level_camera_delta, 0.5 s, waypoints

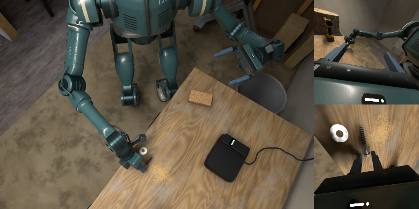R -65 926 91, 35 87 -35, 72 -49 -49, 28. L 253 657 415, -93 7 -35, -35 -4 93, 110. Camera 954, 1 92 38, 100 -1 0

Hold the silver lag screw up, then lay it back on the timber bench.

R501508495500500500500 L500500500
